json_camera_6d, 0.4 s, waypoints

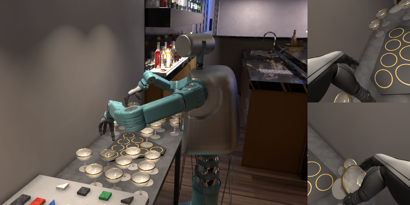R -136 16 1765, -1 95 32, -98 -8 20, 80, tips 15 0 125, 21 95 126, 4 94 125. L -255 184 1453, 0 95 30, 65 23 -72, 96, tips 15 9 124, 21 -103 125, 4 -103 125. Base. Camera 783, 1 -95 -31
{"right": {"position": [-0.136, 0.016, 1.765], "rotation": [-0.220, 0.310, -0.925, -0.976, -0.080, 0.205], "gripper": 0.080, "thumb": [0.015, 0.000, 0.125], "index": [0.021, 0.095, 0.126], "middle": [0.004, 0.094, 0.125]}, "left": {"position": [-0.255, 0.184, 1.453], "rotation": [0.757, -0.198, 0.623, 0.654, 0.231, -0.721], "gripper": 0.096, "thumb": [0.015, 0.009, 0.124], "index": [0.021, -0.103, 0.125], "middle": [0.004, -0.103, 0.125]}, "base": [0.000, 0.000, 0.000]}

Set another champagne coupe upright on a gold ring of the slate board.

{"right": {"position": [-0.114, 0.081, 1.693], "rotation": [0.049, 0.313, -0.949, -0.999, 0.005, -0.050], "gripper": 0.065, "thumb": [0.014, 0.014, 0.126], "index": [0.021, 0.086, 0.127], "middle": [0.004, 0.089, 0.125]}, "left": {"position": [-0.333, 0.209, 1.397], "rotation": [0.732, -0.200, 0.652, 0.682, 0.227, -0.696], "gripper": 0.096, "thumb": [0.015, 0.008, 0.125], "index": [0.021, -0.102, 0.125], "middle": [0.004, -0.103, 0.125]}, "base": [0.000, 0.000, 0.000]}
